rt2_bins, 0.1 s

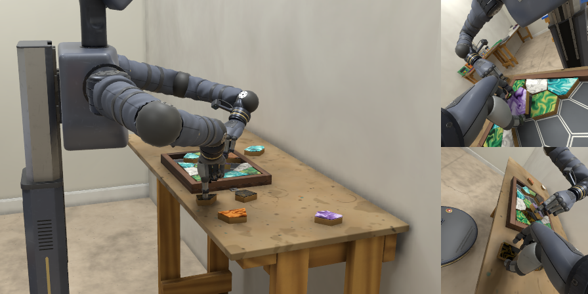R 322 -202 36, 0 0 -100, 21 98 0, 26, tips 15 18 124, 15 75 126, 6 44 74, -10 40 66, -21 39 59. L 408 -14 60, -21 -15 -97, 65 72 -25, 32, tips 15 -14 124, 15 -77 125, 6 -44 65, -10 -42 58, -22 -41 52. Base. Camera -54 -1759 623, 25 93 -28, 97 -26 1

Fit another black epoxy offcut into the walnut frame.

0 128 128 125 128 128 128 202 128 129 128 128 126 128 128 128 128 128 128 128 128 128 128 127 127 123 128 128 128 212 128 128 128 128 128 128 128 128 128 128 128 128 128 128 128 128 128 128
